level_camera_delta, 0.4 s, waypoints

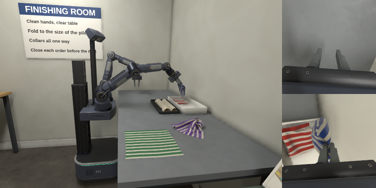R 378 217 1401, 69 71 10, 71 -70 11, 5. L -45 300 1734, 0 100 -1, -99 0 -15, 36. Base. Camera 401, 0 22 97, 100 -1 0

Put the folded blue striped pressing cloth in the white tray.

R542530490501501493501 L500500500 B500500500
